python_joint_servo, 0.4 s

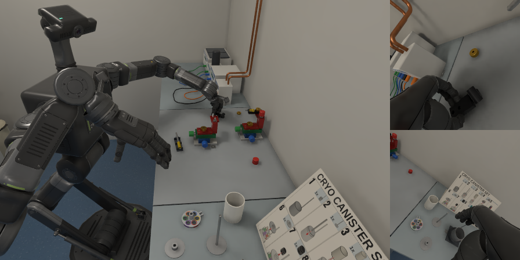R joints 92 67 -40 117 -90 105 -145, 382 -306 357, 0 0 -100, 98 20 0, 96, tips 15 -12 123, 21 106 124, 4 106 125, -13 107 122, -28 104 102. L joints 78 63 -89 83 47 -84 89, 502 517 20, -13 6 -99, -44 -90 0, 21, tips 15 -30 124, 24 -65 125, 7 -65 125, -10 -43 56, -22 -42 51. Torso joints 296. Base. Camera 578 -716 746, -13 81 -57, 99 17 2
right.servo_j([1.601, 1.174, -0.700, 2.034, -1.576, 1.826, -2.538])
right.gripper.move(0.096)
right.move_thumb(0.015, -0.012, 0.123)
right.move_index(0.021, 0.106, 0.124)
right.move_middle(0.004, 0.106, 0.125)
right.move_ring(-0.013, 0.107, 0.122)
right.move_little(-0.028, 0.104, 0.102)
left.servo_j([1.354, 1.093, -1.550, 1.452, 0.817, -1.459, 1.553])
left.gripper.move(0.021)
left.move_thumb(0.015, -0.030, 0.124)
left.move_index(0.024, -0.065, 0.125)
left.move_middle(0.007, -0.065, 0.125)
left.move_ring(-0.010, -0.043, 0.056)
left.move_little(-0.022, -0.042, 0.051)
torso.move(0.296)
base.move(0.000, 0.000, 0.000)

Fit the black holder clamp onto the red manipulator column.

right.servo_j([1.604, 1.172, -0.699, 2.032, -1.575, 1.829, -2.538])
left.servo_j([1.466, 1.256, -1.556, 1.643, 0.875, -1.268, 1.141])
left.gripper.move(0.006)
left.move_thumb(0.017, -0.049, 0.117)
left.move_index(0.022, -0.055, 0.122)
left.move_middle(0.006, -0.056, 0.121)
left.move_ring(-0.010, -0.044, 0.056)
left.move_little(-0.021, -0.041, 0.052)
torso.move(0.295)
